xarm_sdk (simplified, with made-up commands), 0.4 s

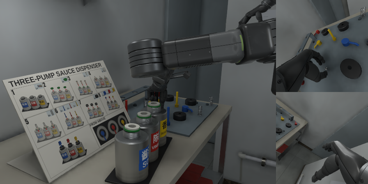R 630 -316 369, 0 0 -100, 83 56 0, 96, tips 15 -12 123, 21 106 124, 4 106 125, -13 107 122, -28 104 102. L 472 311 45, 1 0 -100, -97 25 -1, 27, tips 15 -25 125, 24 -67 125, 7 -68 125, -10 -40 66, -22 -39 60. Base. Camera -482 796 421, 89 -36 -27, -37 -93 0
right.set_servo_cartesian([630.4, -316.2, 369.3, 179.9, 0.1, 124.1])
right.set_gripper_position(850)
right.move_thumb(14.9, -12.1, 123.1)
right.move_index(21.1, 105.7, 124.2)
right.move_middle(4.0, 106.3, 125.3)
right.move_ring(-12.5, 106.7, 121.6)
right.move_little(-28.2, 104.4, 102.2)
left.set_servo_cartesian([472.2, 311.0, 45.4, -179.5, 0.2, -104.8])
left.set_gripper_position(240)
left.move_thumb(14.5, -25.4, 124.6)
left.move_index(23.7, -67.4, 125.0)
left.move_middle(6.6, -67.6, 125.5)
left.move_ring(-9.5, -40.0, 66.2)
left.move_little(-21.6, -38.8, 59.7)
base.move(0.0, 0.0, 0.0)

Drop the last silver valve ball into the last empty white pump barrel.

right.set_servo_cartesian([630.4, -316.1, 369.3, 179.9, 0.1, 124.1])
right.move_thumb(14.9, -12.0, 123.1)
left.set_servo_cartesian([468.9, 312.2, 23.2, -180.1, 0.2, -104.8])
left.set_gripper_position(239)
left.move_thumb(14.7, -25.3, 124.5)
left.move_ring(-9.6, -40.0, 65.4)
left.move_little(-21.3, -39.0, 59.1)
